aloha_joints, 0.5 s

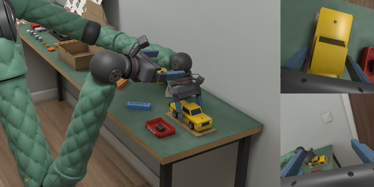R joints 8 16 45 144 -114 88 -3, 537 -465 442, 92 33 -20, 29 -93 -21, 110. L joints 57 23 -75 87 -113 68 -19, 805 -78 43, 8 -38 -92, -98 -20 0, 88. Torso joints 824. Base. Camera 71 -1605 935, 29 85 -43, 95 -32 0
[1.001, 0.401, -1.311, 1.522, -1.968, 1.180, -0.336, 0.80, 0.136, 0.282, 0.783, 2.514, -1.989, 1.539, -0.053, 1.00, 0.824, 0.000, 0.000, 0.000]

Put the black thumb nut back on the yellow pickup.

[1.017, 0.407, -1.304, 1.543, -1.958, 1.200, -0.323, 0.80, 0.135, 0.281, 0.783, 2.514, -1.989, 1.539, -0.053, 1.00, 0.824, 0.000, 0.000, 0.000]
